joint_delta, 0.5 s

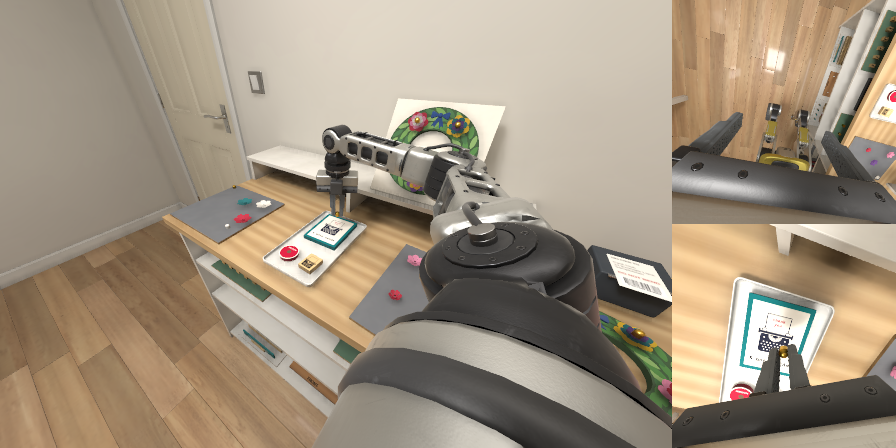R joints 60 76 -55 72 82 -93 54, 413 -561 83, 0 0 -100, -87 -50 0, 13. L joints 150 22 -120 83 -36 97 -130, 389 106 395, 0 0 -100, 0 -100 0, 110. Torso joints 376. Base. Head -56 35. Camera 89 -73 446, 46 -68 -57, -83 -56 0

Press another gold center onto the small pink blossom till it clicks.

R500499500499500500500488 L500500500499500500500500 B339500499 E500500
